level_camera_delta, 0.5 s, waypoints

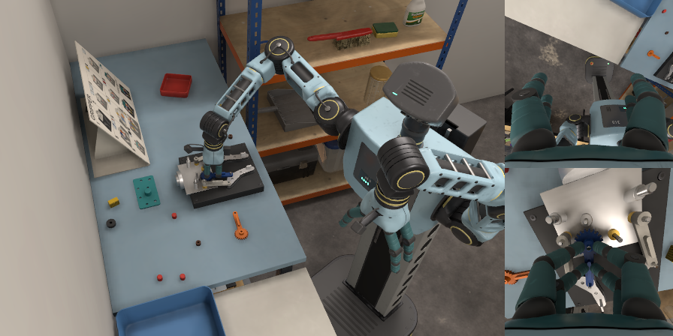R -103 1309 1096, -7 100 0, -6 0 100, 10, tips 18 -13 130, 19 13 130, -19 9 130, -19 -7 130. L 256 843 544, 0 100 0, -65 0 76, 112, tips 19 66 131, 19 -66 131, -19 -66 131, -19 66 131. Base. Camera 1375, 2 76 65, 100 -2 0

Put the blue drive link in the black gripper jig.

R500501500500500500507t500497500i500503500m500503500r500497500 L500500499500500500500 B500500500
